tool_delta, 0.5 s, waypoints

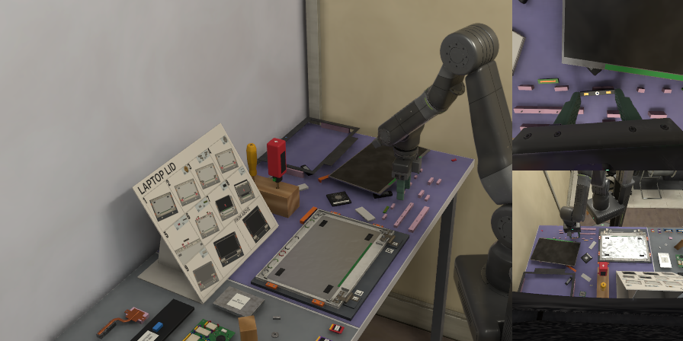R 361 1115 1679, 0 100 0, 44 0 90, 55. Base. Camera 1142, -4 52 86, 100 7 0

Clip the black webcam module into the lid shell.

R522464467501499501495 B500500500
